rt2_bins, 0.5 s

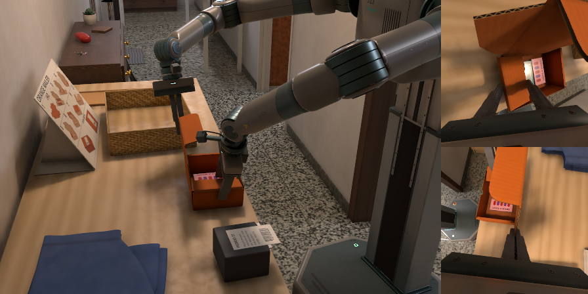R 670 -235 137, -1 37 -93, 97 -23 -10, 2. L 631 17 68, 1 -42 -91, -24 -88 40, 66. Base. Camera 1075 1109 788, -33 -83 -45, -93 37 0

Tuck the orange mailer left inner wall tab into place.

0 128 128 128 128 128 128 255 129 129 110 166 119 130 159 128 128 128
